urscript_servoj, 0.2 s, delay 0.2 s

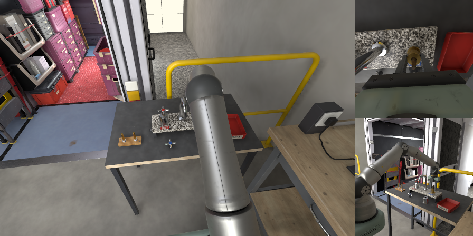R joints -5 53 -24 71 21 60 159, 679 -89 105, 0 0 -100, 1 -100 0, 34. Torso joints 541. Base. Head -8 44. Camera 14 138 737, 71 -11 -70, -15 -99 0
servoj([-0.0908, 0.9201, -0.4110, 1.2372, 0.3714, 1.0541, 2.7767])
rq_move(175)
set_torso([0.541])
set_base([0.000, 0.000, 0.0000])
set_head([-0.1469, 0.7703])

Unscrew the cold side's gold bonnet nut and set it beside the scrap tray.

servoj([0.0222, 0.8899, -0.2070, 1.2373, 0.1882, 1.0292, 1.9650])
rq_move(255)
